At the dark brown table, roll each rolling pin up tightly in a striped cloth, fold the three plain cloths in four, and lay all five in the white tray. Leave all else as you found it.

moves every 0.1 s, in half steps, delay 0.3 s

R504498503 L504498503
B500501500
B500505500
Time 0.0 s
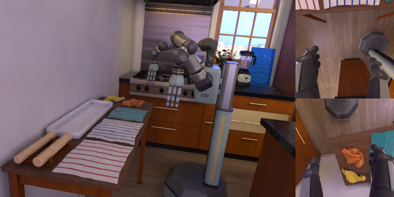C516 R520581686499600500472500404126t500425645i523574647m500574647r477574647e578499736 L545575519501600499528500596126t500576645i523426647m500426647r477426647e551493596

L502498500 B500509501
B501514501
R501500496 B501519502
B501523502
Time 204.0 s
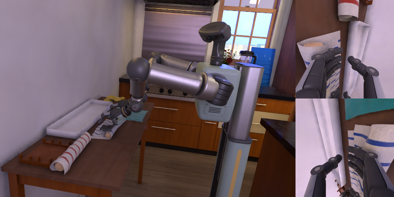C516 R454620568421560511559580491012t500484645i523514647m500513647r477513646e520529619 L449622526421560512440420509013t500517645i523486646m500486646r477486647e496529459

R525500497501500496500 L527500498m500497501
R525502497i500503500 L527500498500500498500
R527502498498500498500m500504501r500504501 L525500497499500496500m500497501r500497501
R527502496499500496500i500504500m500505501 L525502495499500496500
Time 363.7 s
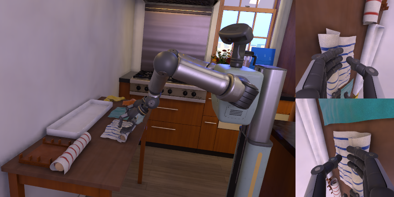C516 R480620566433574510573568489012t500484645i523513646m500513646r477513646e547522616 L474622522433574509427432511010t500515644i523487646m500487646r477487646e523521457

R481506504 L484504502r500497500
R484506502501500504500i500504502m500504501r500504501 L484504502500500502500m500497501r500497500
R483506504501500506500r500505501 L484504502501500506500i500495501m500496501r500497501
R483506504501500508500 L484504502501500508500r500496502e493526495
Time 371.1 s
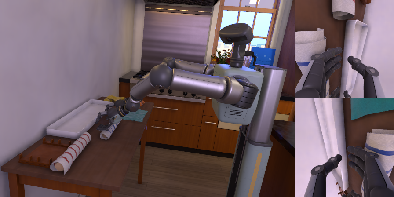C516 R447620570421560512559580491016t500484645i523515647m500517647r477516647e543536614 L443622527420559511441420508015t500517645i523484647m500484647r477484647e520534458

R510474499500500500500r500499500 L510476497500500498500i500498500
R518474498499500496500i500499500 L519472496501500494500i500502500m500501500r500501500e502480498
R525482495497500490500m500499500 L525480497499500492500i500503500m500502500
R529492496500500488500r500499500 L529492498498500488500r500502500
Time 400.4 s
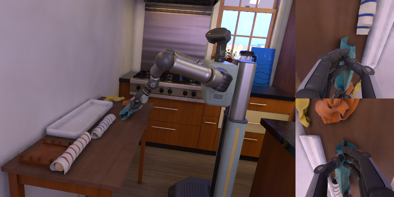C516 R490618639445583507582556488002t500489645i523501646m500508648r477501646e551525696 L485618595445583508418444512000t500507644i523502644m500491647r477504644e527524524

R525510497 L523512495
R522510499 L523512497
R520510499 L521512497
R520510499500500498500 L521512497500500498500
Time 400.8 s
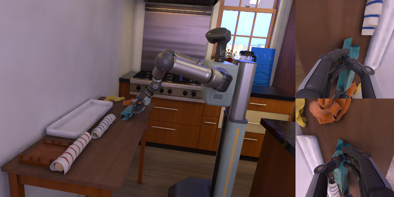C516 R495621638445583507582556488002t500489645i523501646m500508648r477501646e551526696 L490621594445583508418444512000t500507644i523502644m500491647r477504644e527525524

R520510499 L519512496
R518508498500500498500 L516510498500500498500
R510504497 L512506500
R504500499
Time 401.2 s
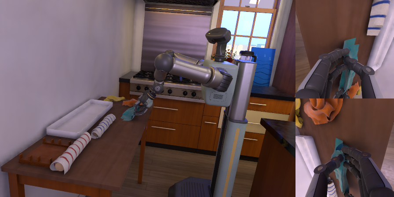C516 R499624638446584507583555488002t500489645i523501646m500508648r477501646e551528696 L494624593445583508418445512000t500507644i523502644m500491647r477504644e527527524

L502498498
R502498500
hold
hold
hold
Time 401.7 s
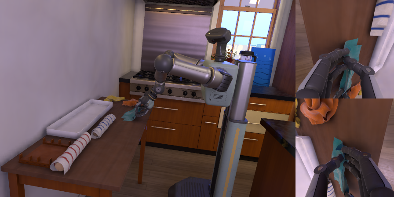C516 R500624638446584507583554488002t500489645i523501646m500508648r477501646e550528695 L495625593446584508417445512000t500507644i523502644m500491647r477504644e526528524

R503502496 L507502495
R505506493500500498500 L512506489500498498500
R505508491e494500487 L514510488
R506510489500500498500 L514512488498500498500
R507510491498500498500 L515514490499500496500
R507512493499500496500 L515514490501500496500
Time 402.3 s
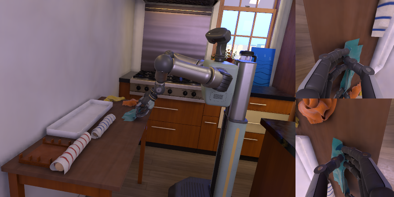C516 R500626636447584507584554488002t500489645i523501646m500508648r477501646e550528694 L497627592447584508417446512000t500507644i523502644m500491647r477504644e526528523

R507514495499500496500 L515516492501500496500
R507514495501500496500 L515516492499500496500e498508498
L509510495
R504502501500500498500 L504502499
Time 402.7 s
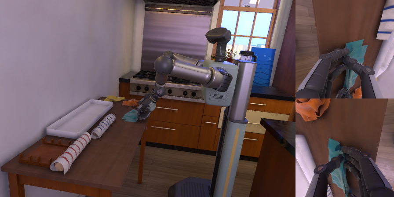C516 R501629634449586507585551488002t500489645i523501646m500508648r477501646e549530692 L500630590449586507415449512000t500507644i523502644m500491647r477504644e526530522

hold
hold
hold
R502498500i500496498r500495497 L502496498m500510496
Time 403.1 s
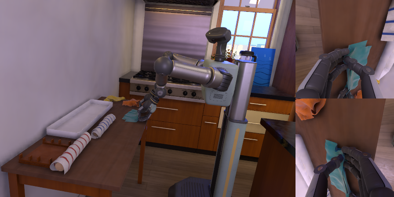C516 R502630634450587507586550488001t500489645i523501646m500508648r477501646e548530692 L501632589450586507414450513000t500507644i523502644m500491647r477504644e526531522

R504498501t500507496i500503499m500497497r500502499 L502494498t500498498i500493502m500503498r500494501
R506496501t500495499i500514501m500508499r500514501 L504492501t500510500i500482503m500493499r500483502
R506494501t500487500i500517501m500514499r500516500 L504492501t500517501i500479502m500487499r500479502
R504494501t500484500i500519501m500515499r500519500 L504492501t500518501i500482501m500486500r500481501
R504494499t500488500i500512500r500519500 L506492501t500512501i500488501m500491500r500485501
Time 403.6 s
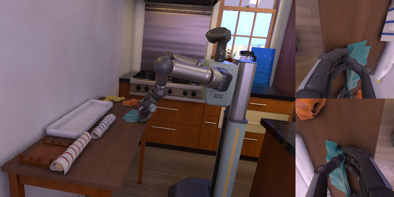C516 R502629634451587507586550488003t500489644i523505645m500510647r477503646e548530691 L501631589450586507414450513000t500508643i523496645m500490647r477499645e526530522

R506492499t500494500m500505500r500512501 L508492501
R510490499t500498500i500502500r500504501 L510492499i500497500
R514488500 L514488498500500498500r500498500
R516484498500502498500m500499500r500498500 L516484498501500496500
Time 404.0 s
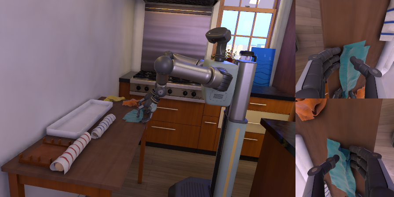C516 R503628634451587507586550488030t500476645i523522646m500523646r477524646e548529692 L502630589450586507414450512029t500524645i523478647m500478646r477479647e526529522

R518480498499502496500 L516482498499500496500
R520478501499500494500 L516478498499500496500
R520476505499500494500 L512474500499500494500
R518472504499500492500 L506472501499500492500e509476495
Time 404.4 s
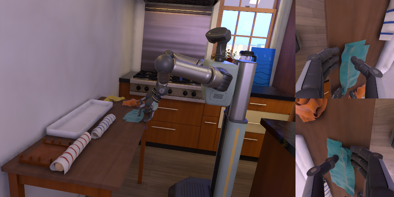C516 R506625634452587507587548487031t500475645i523523646m500523646r477524647e549527692 L505627588452588507413452513030t500525645i523477646m500477646r477477647e527527521

R516470502499500492500 L502472500499500492500
R514468504499500492500 L502470500499500492500
R512466504499500490500 L502466498499500490500
R509466505499500490500 L502466500499500490500
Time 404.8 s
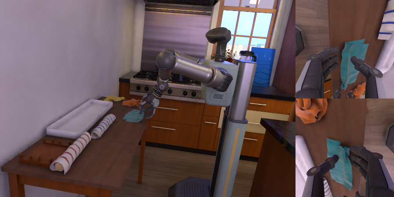C516 R510620634457590506589544487030t500475645i523523646m500523646r477524647e551523695 L506621588457590506411457513030t500525645i523477646m500477646r477477647e529522520

R506478503499500494500 L500478500499500494500
L502492500
hold
hold
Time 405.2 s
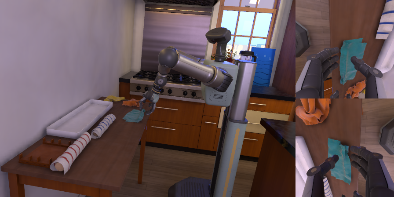C516 R511614635463593505592538487030t500475645i523523646m500523646r477524647e554520697 L506615588463593506408462513030t500525645i523477646m500477646r477477647e530519518

hold
hold
L481508506
L462518513
L457522516
